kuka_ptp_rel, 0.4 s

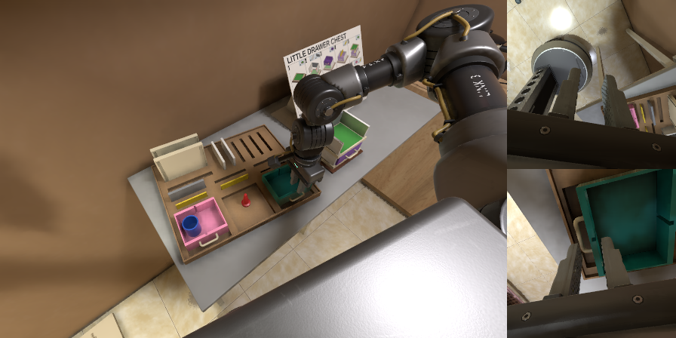R joints 96 47 -117 127 -69 -10 74, 399 -304 80, 0 0 -100, 100 6 0, 24. L joints 151 52 -134 125 -78 32 -147, 399 385 348, 0 0 -100, 87 -50 0, 26. Torso joints 821. Base. Camera 117 -31 639, 55 -26 -79, -42 -91 0

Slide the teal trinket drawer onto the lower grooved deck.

R: PTP_REL {A1 -2.45, A2 -0.23, A3 -0.37, A4 -1.64, A5 1.21, A6 -1.99, A7 -1.51}
L: PTP_REL {A1 0.07, A2 0.01, A3 0.04, A4 0.10, A5 -0.01, A6 0.03, A7 0.10}
